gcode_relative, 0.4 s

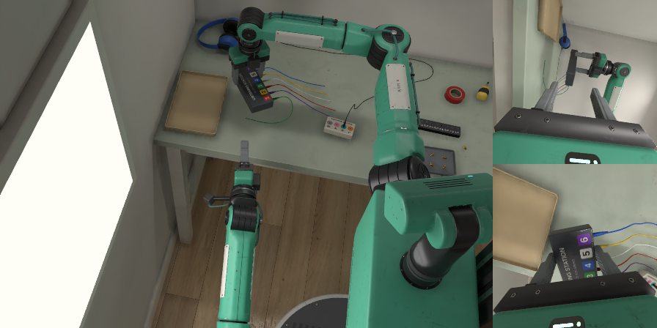R 495 -654 120, 0 0 -100, -84 -55 0, 70. L 454 -382 115, 17 -99 0, 1 0 100, 60. Camera 346 428 1314, 7 -54 -84, -98 -19 4

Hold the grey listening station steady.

T1 G91 G1 X2.0 Y79.1 Z6.8 A0.2 B-0.1 C22.6 S59.7
T2 G91 G1 X-0.4 Y-0.3 Z0.3 A-0.2 B-0.1 C0.2 S60.1
